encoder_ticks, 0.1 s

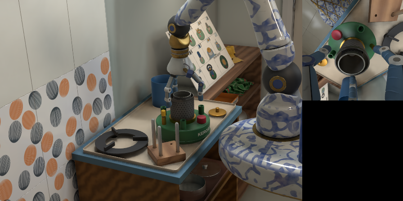R joints -4 13 -15 123 4 44 -29, 418 -64 943, 0 -1 -100, 97 26 0, 112, tips 0 -65 147, 55 32 147, -55 32 147. Torso joints 521. Base. Camera -292 1380 1610, 46 -80 -39, -88 -48 -6
2007,2200,1880,3446,2093,2549,1721,112,0,-65,147,55,32,147,-55,32,147,521,0,0,2048

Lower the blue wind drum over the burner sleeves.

2006,2186,1879,3435,2087,2572,1720,124,0,-70,146,60,35,146,-60,34,146,521,0,0,2048
